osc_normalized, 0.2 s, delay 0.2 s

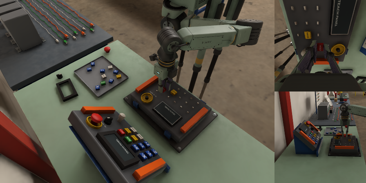R 537 218 100, -1 -1 -100, 100 -4 -1, 19. Base. Camera 962 545 716, -41 -49 -77, -74 67 -3

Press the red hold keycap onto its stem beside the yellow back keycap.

[-0.007, 0.029, -0.032, 0.000, 0.000, 0.000, 0.99, 0.000, 0.000, 0.000]
